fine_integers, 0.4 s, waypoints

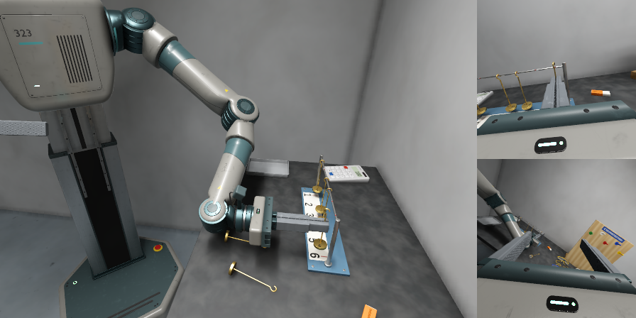R 549 -87 390, 46 88 -7, 83 -40 40, 128. L 759 421 108, 66 75 1, 75 -66 0, 2. Camera 1058 -3 541, -74 47 -47, 54 84 0
54886,-8712,38952,-14773,-13730,-17686,12800,75854,42104,10785,-17050,-7697,-17272,175

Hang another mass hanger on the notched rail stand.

54893,-8702,38949,-14763,-13732,-17700,12800,77151,43444,10179,-17048,-7707,-17265,0
